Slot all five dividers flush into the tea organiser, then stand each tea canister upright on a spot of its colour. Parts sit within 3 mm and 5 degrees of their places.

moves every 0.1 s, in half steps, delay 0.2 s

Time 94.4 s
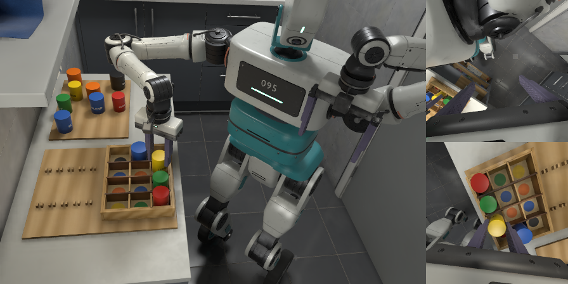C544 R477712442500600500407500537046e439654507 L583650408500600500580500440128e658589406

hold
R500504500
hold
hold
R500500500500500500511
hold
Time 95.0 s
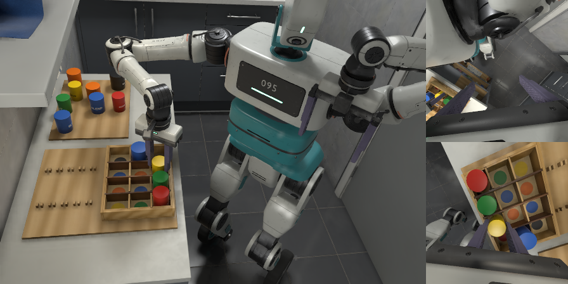C544 R477716443500600500407500537046e440656508 L583650408500600500580500440128e658589406

hold
hold
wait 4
R500474500
R497450503500500500511
R481442526500492500500
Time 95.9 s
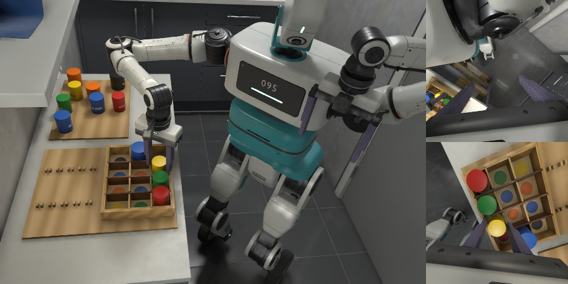C544 R477715443500600500407500537057e439655507 L583650408500600500580500440128e658589406

R463446550500482500500
R446468569502476499500
R437490579502472499500
R433500585502470499500
R434500587501468502500
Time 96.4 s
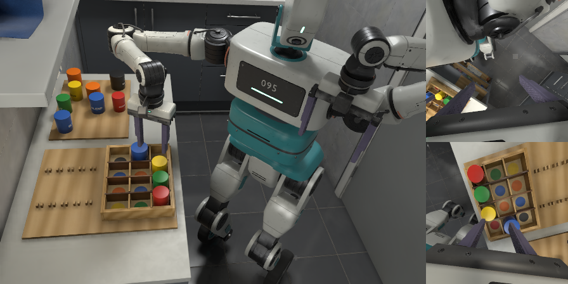C544 R467703455500600500403500523068e441649527 L583650408500600500580500440128e658589406

R436500586501468502500
R433500585500470500500
R432500586502470499500
R433500585501468502500e552486571
R435500585501468502500
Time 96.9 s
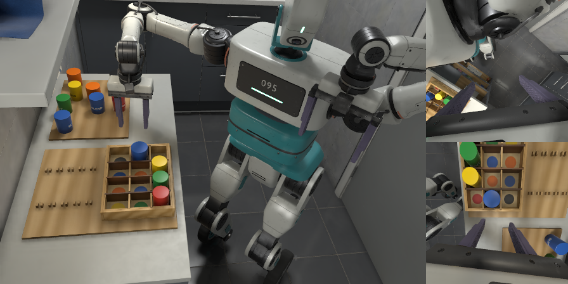C544 R449703479500600500400500494068e454642556 L583650408500600500580500440128e658589406

R435500585500468500500
R433500585502468499500
R433500585501470502500
R433500585501470502500e532498527
R433500585501468502500
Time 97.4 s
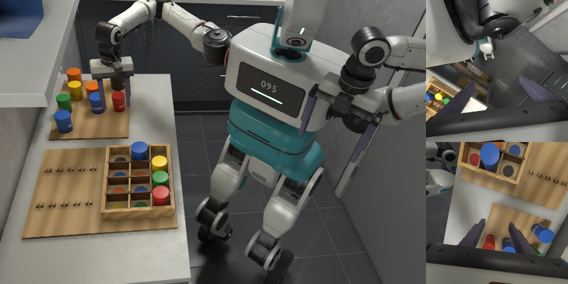C544 R430703503501600500406501465068e467638569 L583650408500600500580500440128e658590406

R433500584501468502500
R433502585503470501500
R436506582503470501500
R442510575501472502500
R457516555501478502500
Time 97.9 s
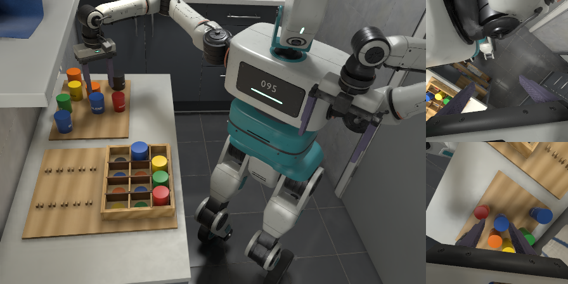C544 R412703527501600500420500440068e471638572 L583650408500600500580500440128e658589406

R472522535501486502500e491508495
R486520517
R495514504501498502500
R500510500
hold
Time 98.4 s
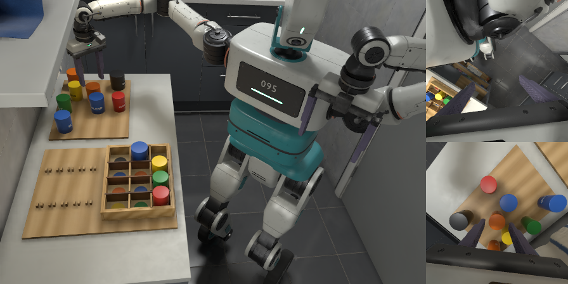C544 R403708538500600499430500429068e470639572 L583650408500600500580500440128e658589406

hold
hold
R500522500
R499542498
R499544498
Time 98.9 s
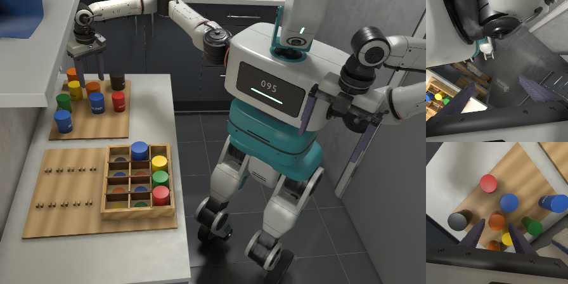C544 R403711538500600500430500429068e470639572 L583650408500600500580500440128e658589406

R502534499
R502518499
hold
hold
R500500500500500500473
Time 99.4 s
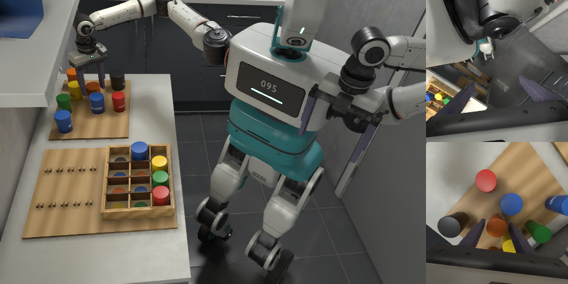C544 R403718537500600500430500429068e470639571 L583650408500600500580500440128e658589406

hold
hold
hold
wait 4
R503474501
R509448500
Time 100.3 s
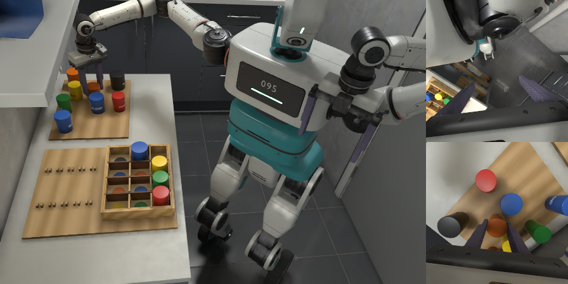C544 R403718537500600500430500429053e470639571 L583650408500600500580500440128e658589406

R518422496e513496509
R527408488e513500509
R539416465500498500500e506498504
R547436439e497498497
R551458419501496497500e488504492
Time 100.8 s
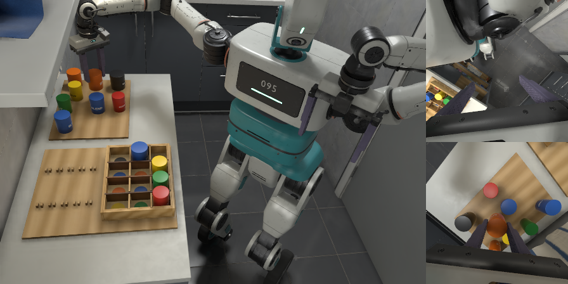C544 R409698534499600500430499428053e473638574 L583650408500600500580500441128e658590406

R553476410e478506486
R553490405499496498500e470506478
R553498403499496498500e466506474
R553500405499496498500e462508469
R553500405497496499500e455514459
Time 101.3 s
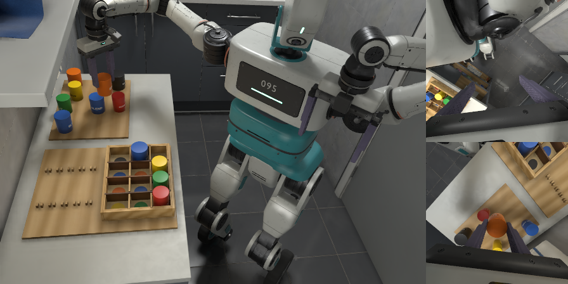C544 R424691509500600501433500426053e467639569 L583650408500600500580500441128e658589406

R553500403497496499500
R553500403500496500500
R553500403500496500500
R553500405499496498500
R552500406499496498500
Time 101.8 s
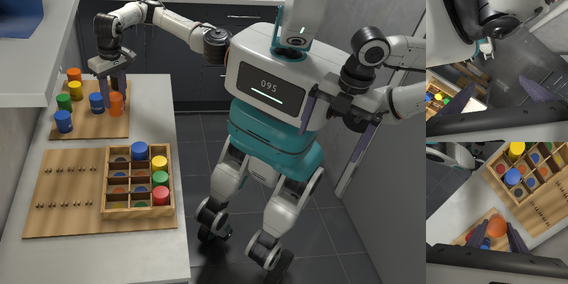C544 R439691482499600501436500424053e452643553 L583650408500600500580500440128e658589406

R551502404
R551500404498496501500
R553500405
R552504411497496499500
R546510418e488496411
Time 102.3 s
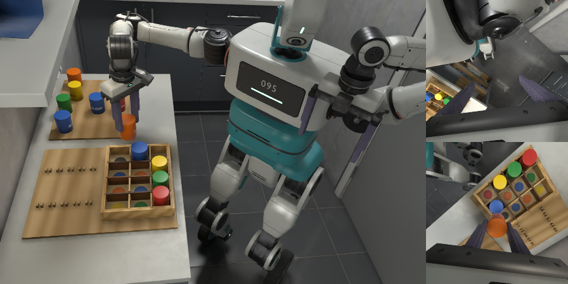C544 R453692456499600501438500421053e440647526 L583650408500600500580500440128e658589406

R534518436499498498500e494490434
R523520459500498500500
R511520480
R502516495
R500508500
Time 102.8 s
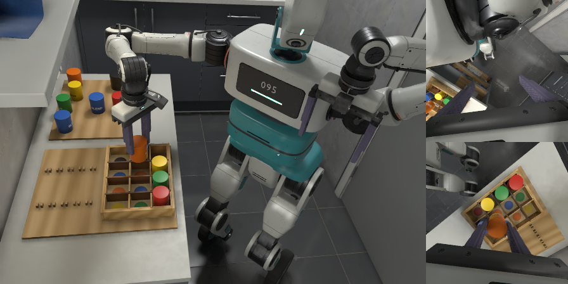C544 R462696441500600501440501420053e439648509 L583650408500600500580500441128e658590406

R501504502
hold
hold
hold
R500520500
R502540499
